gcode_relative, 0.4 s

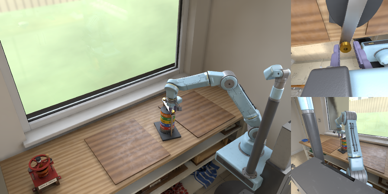R 445 402 237, 0 0 -100, 6 -100 0, 32. Base. Camera -533 1281 1241, 68 -47 -56, -57 -82 -1

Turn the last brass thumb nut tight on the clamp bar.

G91 G1 X-10.3 Y-5.8 Z-0.4 A0.0 B0.1 C46.7 S32.0
